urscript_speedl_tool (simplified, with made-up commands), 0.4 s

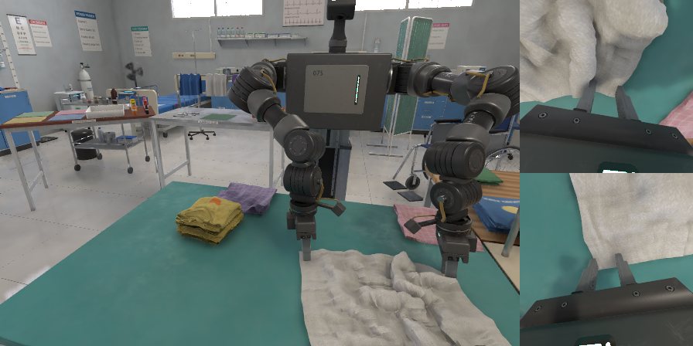R 122 477 635, 10 99 0, -8 1 -100, 33. L 446 482 549, 12 99 -7, 39 2 92, 35. Base. Camera 1277, 0 37 93, 100 0 0

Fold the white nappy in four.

right: speedl(in_tool([0.000, 0.000, 0.000, 0.00, 0.00, 0.00]), a=5)
right: rq_move(179)
left: speedl(in_tool([0.001, 0.001, 0.000, 0.02, 0.00, 0.00]), a=5)
left: rq_move(205)
set_base([0.000, 0.000, 0.000])
